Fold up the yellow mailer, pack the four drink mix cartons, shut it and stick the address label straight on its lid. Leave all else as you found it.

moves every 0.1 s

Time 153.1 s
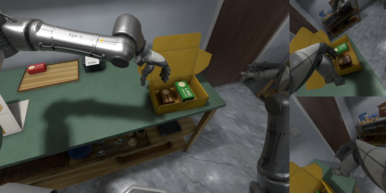C549 R599582355449548572582501557037t514524634i525577635m506578636r489578631e599634257 L507596356492600496410491458079t511497634i525402635m507402636r488401631e403537334

L435481499498490506500
L435483502498490506500
L435486505498490506500e460480467
L434488507498490506500e463481465
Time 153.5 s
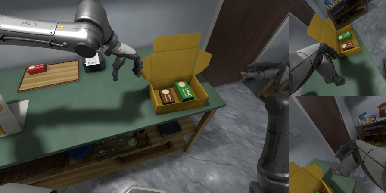C549 R599582355449548572582501557037t514524634i525577635m506578636r489578631e599634257 L479590357486599493418484445079t511497634i525402635m507402636r488401631e384529320

L434490509498489506500e467485465
L434492511499489506500e472487466
L435493514499489506500
L435494515500489506500
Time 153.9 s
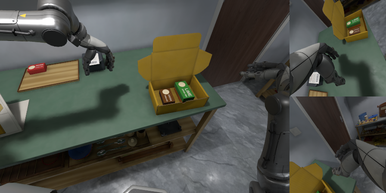C549 R599582355449548572582501557037t514524634i525577635m506578636r489578631e599633257 L452586362480597489429478433079t511497634i525402635m507402636r488401631e370523305

L435497516500489506500
L435498518500489507500
L437499520501489507500
L437501521501488506500
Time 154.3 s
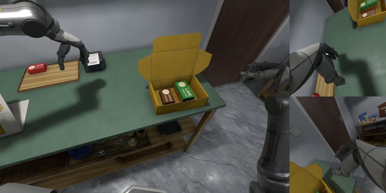C549 R599582355449548572582501557037t514524634i525577635m506578636r489578631e599633257 L424586370474596485443473422079t511497634i525402635m507402636r488401631e363522294

L437503522502488506500
L437504523502488506500e496501493
L438506524503488506500e498501497
L440507525503488506500
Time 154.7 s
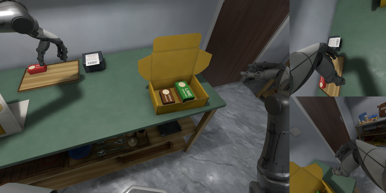C549 R599582355450548572582501557037t514524634i525577635m506578636r489578631e600634257 L397589380470594483460471413079t511497634i525402635m507402636r488401631e361523289

L440510527504487506500
L441512528504486506500
L442515529505486505500
L443516530506486505500
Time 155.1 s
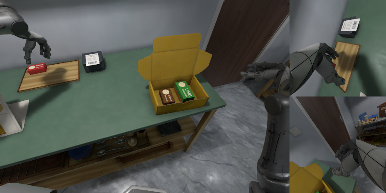C549 R599582355450548572582501557037t514524634i525577635m506578636r489578631e599634257 L375593391468593481478473406079t511497634i525402635m507401636r488401631e361527292

L445519531507485505500e509515521
L447522532507484504500e512518525
L449525535509483503500e515524529
L453529535510483502500
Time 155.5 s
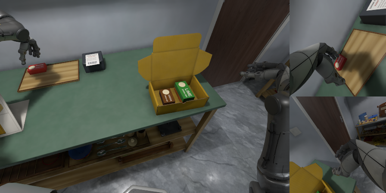C549 R599582355450548572582501557037t514524634i525577635m506578636r489578631e600633257 L349605407470594482505483402079t511497634i525402635m507401636r488401631e366534302

L459534535511482501500
L466536533512482500500
L476534527512484499500
L485527520510488498500
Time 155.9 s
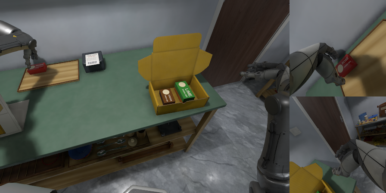C550 R599582355450548571582501557037t514524634i525577635m506578636r489578631e600633256 L336619420477597489529496404079t511497634i525402635m507401636r488401631e377550316

L493514511506493500500
L499504503503498501500
hold
L501499498501500501500
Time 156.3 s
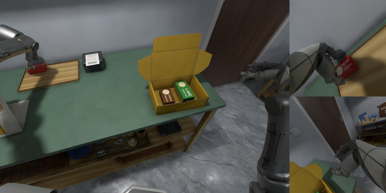C549 R599582355450548572582500557037t514524634i525577635m506578636r489578631e600634257 L335622422477597492533499406079t511497634i525402635m507401636r488401631e381555319

hold
hold
hold
hold
L502498498
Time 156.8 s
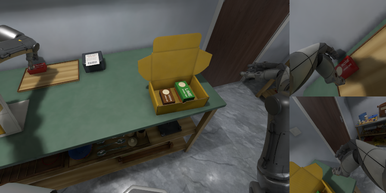C549 R599582355450548572582501557037t514524634i525577635m506578636r489578631e600634256 L335622422477597492533500406079t511497634i525402635m507401636r488401631e381555319

L504498497
hold
hold
hold
